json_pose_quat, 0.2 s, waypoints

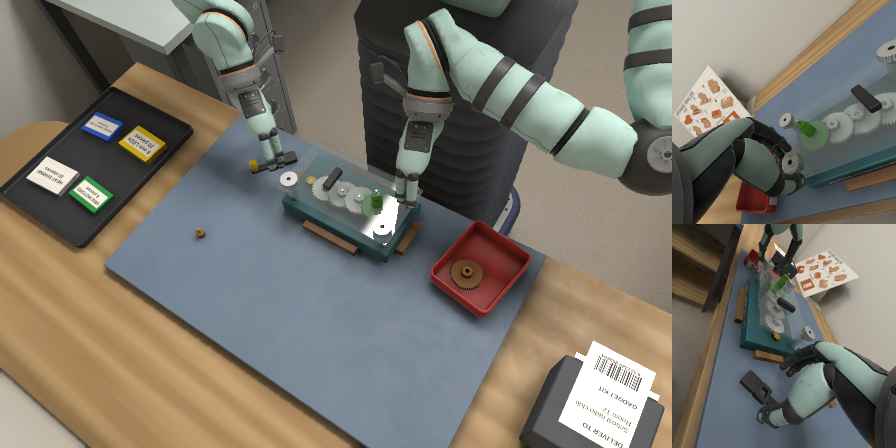R 376 -161 880, 0 0 -100, 62 79 0, 55, tips 12 6 105, 18 73 106, 3 73 105. L 354 89 921, 0 0 -100, -94 -34 0, 31, tips 13 -17 104, 17 -61 105, 3 -61 105. Base. Camera 734 285 1558, -37 -34 -86, -55 83 -10
{"right": {"position": [0.376, -0.161, 0.880], "rotation": [0.001, -0.326, -0.945, -0.001], "gripper": 0.055, "thumb": [0.012, 0.006, 0.105], "index": [0.018, 0.073, 0.106], "middle": [0.003, 0.073, 0.105]}, "left": {"position": [0.354, 0.089, 0.921], "rotation": [0.001, 0.819, -0.574, 0.001], "gripper": 0.031, "thumb": [0.013, -0.017, 0.104], "index": [0.017, -0.061, 0.105], "middle": [0.003, -0.061, 0.105]}, "base": [0.000, 0.000, 0.000]}

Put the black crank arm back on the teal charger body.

{"right": {"thumb": [0.013, 0.006, 0.105], "index": [0.018, 0.074, 0.105]}, "left": {"gripper": 0.023, "thumb": [0.013, -0.021, 0.104], "index": [0.017, -0.056, 0.105], "middle": [0.003, -0.057, 0.105]}}
